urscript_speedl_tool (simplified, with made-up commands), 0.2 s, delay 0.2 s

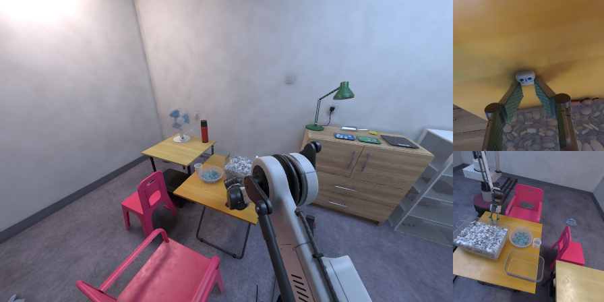R 89 737 726, 23 85 48, -90 0 44, 19. Base. Camera 755, 0 48 88, 100 0 0

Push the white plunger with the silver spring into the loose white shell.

speedl(in_tool([0.002, -0.001, -0.002, 0.00, 0.00, 0.00]), a=5)
rq_move(229)
set_base([0.000, 0.000, 0.00])
